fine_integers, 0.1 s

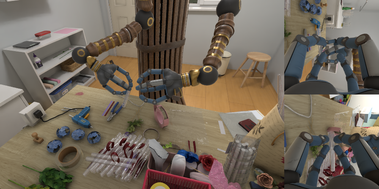R 231 -419 898, 41 64 -65, 86 -4 51, 24, tips 0 -23 178, 21 0 178, 1 21 177, -20 -1 178. L 363 -393 968, -48 -84 -26, 52 -51 68, 52, tips 0 36 179, 35 0 179, 0 -35 179, -36 0 178. Camera 868 -619 1361, -72 32 -61, 43 90 -3
23128,-41859,89771,-17895,-20970,-12622,2440,0,-2258,17752,2071,-11,17803,60,2142,17702,-2042,-82,17771,36338,-39342,96772,19181,2523,-9038,5196,0,3611,17909,3545,-1,17865,-1,-3545,17863,-3602,1,17847

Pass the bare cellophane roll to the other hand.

23223,-41693,90353,-17539,-20758,-13328,969,0,-2065,17694,1569,-369,17575,-166,1779,17543,-1634,202,17568,36289,-39498,96765,19186,2524,-9032,5139,0,3652,17899,3527,0,17913,-1,-3527,17911,-3615,1,17842
